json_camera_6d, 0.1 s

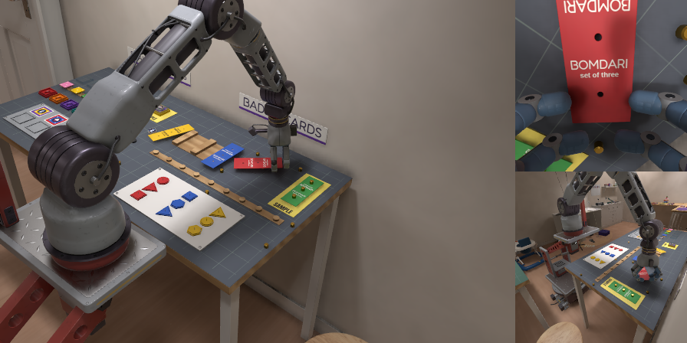R 70 -26 1480, 5 79 62, 0 -62 79, 46, tips 18 -32 131, 18 31 131, -18 19 128, -18 -19 127. Base. Camera 1657, 5 -81 -58
{"arm": {"position": [0.070, -0.026, 1.480], "rotation": [-0.999, 0.044, 0.032, -0.002, -0.618, 0.786], "gripper": 0.046, "thumb": [0.018, -0.032, 0.131], "index": [0.018, 0.031, 0.131], "middle": [-0.018, 0.019, 0.128], "ring": [-0.018, -0.019, 0.127]}, "base": [0.000, 0.000, 0.000]}

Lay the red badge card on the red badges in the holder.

{"arm": {"position": [0.051, -0.040, 1.464], "rotation": [-0.997, 0.074, -0.010, -0.054, -0.619, 0.783], "gripper": 0.031, "thumb": [0.018, -0.026, 0.129], "index": [0.018, 0.020, 0.127], "middle": [-0.018, 0.018, 0.128], "ring": [-0.018, -0.018, 0.128]}, "base": [0.000, 0.000, 0.000]}
